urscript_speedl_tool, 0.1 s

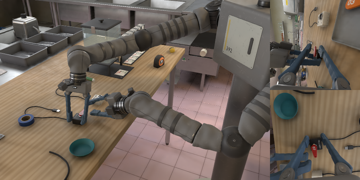R -242 635 831, -9 96 -28, -96 -2 26, 43. L -184 612 881, -81 37 46, 32 93 -18, 28. Camera 663, 0 51 86, 100 1 0

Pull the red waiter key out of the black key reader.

speedl(in_tool([-0.004, 0.000, 0.013, 0.00, 0.00, 0.00]), a=5) # right
rq_move(187) # right
speedl(in_tool([-0.027, 0.026, 0.098, 0.00, 0.00, 0.00]), a=5) # left
rq_move(209) # left
